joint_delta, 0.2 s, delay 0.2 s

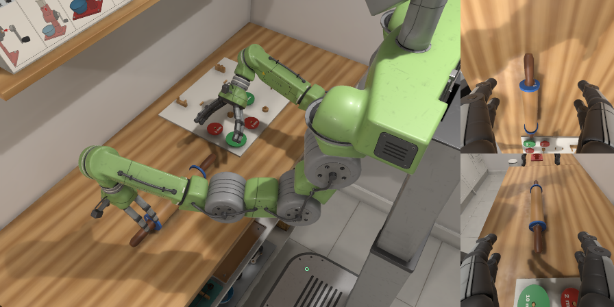R joints 1 -10 65 51 95 -125 56, 516 -10 140, 1 77 -64, 100 -1 0, 126, tips 19 -74 147, 18 75 147, -18 74 147, -18 -74 147. L joints 27 17 52 44 120 161 -94, 541 384 135, 0 -19 -98, 100 -1 0, 126, tips 19 74 146, 18 -74 146, -18 -74 146, -18 74 146. Torso joints 749. Base. Camera -80 832 1171, 36 -56 -74, -83 -55 1

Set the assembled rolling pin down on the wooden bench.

done
